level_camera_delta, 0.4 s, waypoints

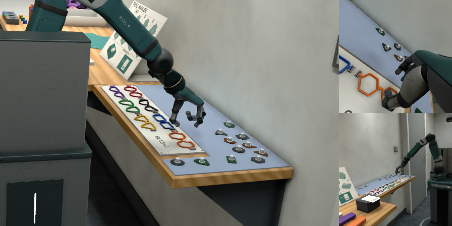R 117 596 1613, -1 100 4, 95 0 31, 28, tips 18 18 115, 15 79 119, 6 43 74. Base. Camera 653, 4 33 94, 99 -11 0

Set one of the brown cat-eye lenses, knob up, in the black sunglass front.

R500500500500500500543t498470508i501526505m500500500 B500500500
